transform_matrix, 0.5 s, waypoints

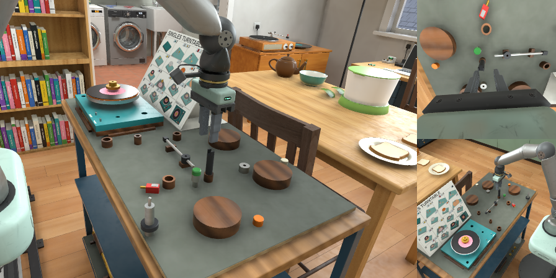R 528 -62 937, 0 0 -100, -3 100 0, 33. Base. Camera 155 -609 1249, 51 74 -44, 85 -53 8
matrix: -1.000 -0.031 0.001 0.528 -0.031 1.000 0.000 -0.062 -0.001 0.000 -1.000 0.937; gripper: 0.033
base: 0.000 0.000 0.000

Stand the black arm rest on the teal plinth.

matrix: -1.000 0.003 0.001 0.530 0.003 1.000 0.000 -0.076 -0.001 0.000 -1.000 0.933
